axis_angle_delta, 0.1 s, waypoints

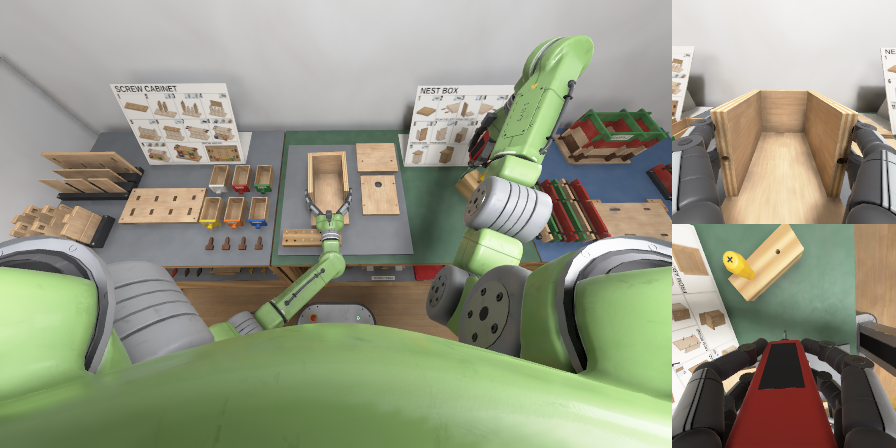R 548 -417 279, 0 -1 -100, -98 18 -1, 34, tips 19 -24 146, 18 26 145, -18 27 146, -18 -23 145. L 525 25 108, 100 5 -2, 5 -100 -1, 126, tips 18 75 145, 18 -74 145, -18 -74 145, -18 75 145. Base. Head 0 65. Camera 96 -2 788, 42 0 -91, 0 -100 0

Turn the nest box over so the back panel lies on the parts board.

right position: 0.0 0.0 0.1; rotation: -0.54 -0.84 -0.02 0.2; gripper: 2.0; thumb: -0.1 4.0 -2.3; index: 0.0 -5.2 -3.5; middle: 0.0 -5.4 -3.5; ring: 0.0 5.0 -3.3
left position: -0.3 0.0 -0.3; rotation: 0.03 -1.00 0.00 1.9; gripper: 11.8; thumb: 0.0 -4.7 0.5; index: 0.0 6.8 0.0; middle: 0.0 7.1 -0.2; ring: 0.0 -7.0 0.0
base: 0.0 0.0 0.0
head: 0.4 -0.2
